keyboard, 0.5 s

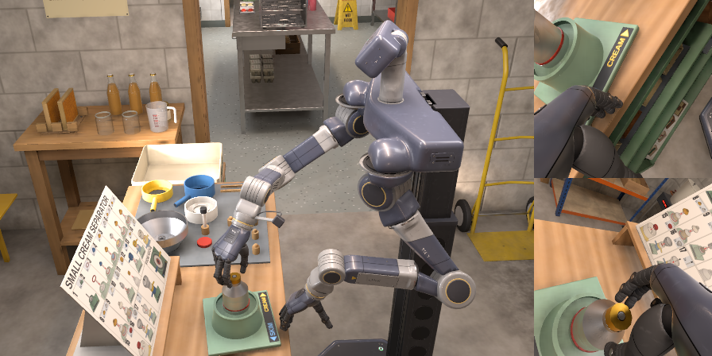R -106 922 1107, 0 100 0, -64 0 -76, 49, tips 11 10 124, 24 74 126, 6 74 125, -10 40 66, -21 39 59. L 92 1055 1070, 23 97 -6, 90 -23 -38, 96, tips 15 12 123, 21 -106 124, 4 -106 125, -13 -107 122, -28 -104 102. Base. Camera 1093, -1 49 87, 100 2 0

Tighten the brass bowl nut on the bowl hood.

R> d1 q44 x9 thumb 1 3 0 B 0 0 0.1
